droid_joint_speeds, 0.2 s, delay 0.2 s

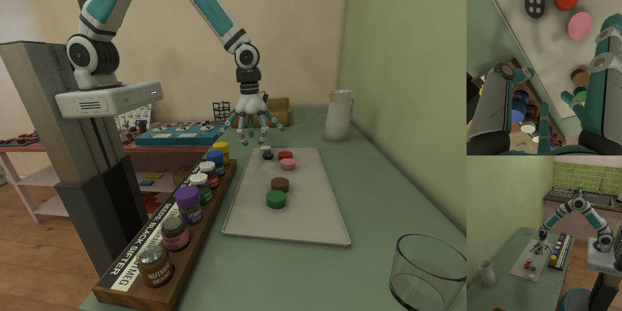R joints 0 38 107 0 35 81, 571 0 148, 0 -1 -100, 16 -99 0, 65, tips 0 -40 147, 111 -36 131, 24 33 147, -24 33 146, -112 -37 129. Torso joints 871. Base. Camera 646 -690 390, -19 90 -40, 98 17 -9

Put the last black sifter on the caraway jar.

[-0.37, 0.30, -0.39, 0.01, 0.06, 0.49, 0.59, 0.000, 0.000, 0.000, 0.000, 0.000, 0.000, 0.000, 0.000, 0.000, 0.000, 0.000, 0.000, 0.000, 0.000, 0.000, 0.000, 0.000, 0.000, 0.00]
